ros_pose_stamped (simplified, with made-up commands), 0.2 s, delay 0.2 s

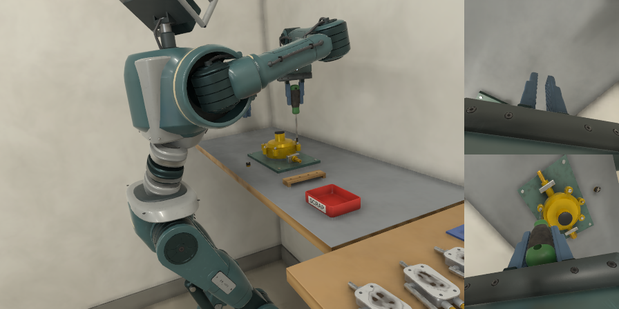R 456 30 216, 0 1 -100, -91 42 1, 32. L 463 401 130, 0 0 -100, 96 27 0, 15. Base. Camera -234 -866 380, 41 87 -29, 88 -45 -11
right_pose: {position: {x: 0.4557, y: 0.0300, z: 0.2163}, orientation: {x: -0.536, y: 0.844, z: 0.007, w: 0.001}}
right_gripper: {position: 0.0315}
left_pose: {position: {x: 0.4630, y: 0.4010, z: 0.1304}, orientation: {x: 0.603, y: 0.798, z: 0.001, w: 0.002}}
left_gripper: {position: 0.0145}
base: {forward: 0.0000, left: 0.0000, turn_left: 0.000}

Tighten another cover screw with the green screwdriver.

right_pose: {position: {x: 0.4557, y: 0.0304, z: 0.2164}, orientation: {x: -0.858, y: 0.514, z: 0.008, w: -0.003}}
right_gripper: {position: 0.0000}
left_pose: {position: {x: 0.4631, y: 0.4010, z: 0.1302}, orientation: {x: 0.602, y: 0.798, z: 0.001, w: 0.002}}
